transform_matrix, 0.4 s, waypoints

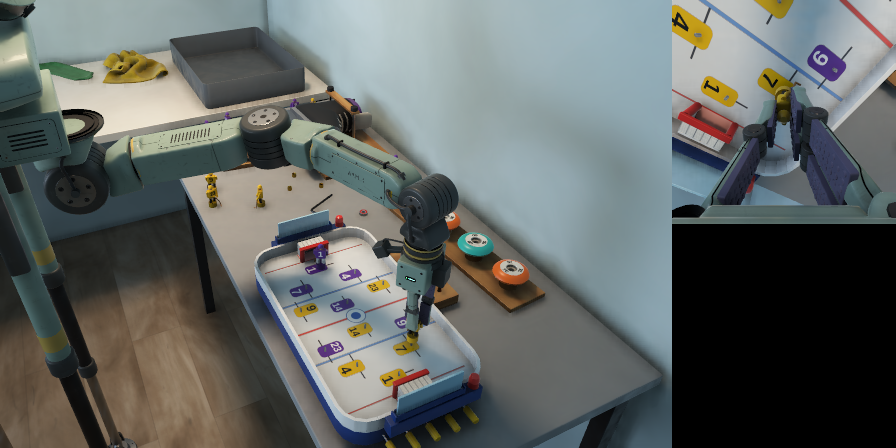R 697 -450 871, 0 0 -100, 83 56 0, 12. Base. Camera 251 -1057 1608, 35 73 -59, 90 -43 0
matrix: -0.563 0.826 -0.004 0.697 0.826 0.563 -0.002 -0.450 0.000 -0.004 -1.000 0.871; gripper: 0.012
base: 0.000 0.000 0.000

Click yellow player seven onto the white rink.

matrix: -0.563 0.827 -0.004 0.698 0.827 0.563 -0.002 -0.451 0.000 -0.005 -1.000 0.861; gripper: 0.000
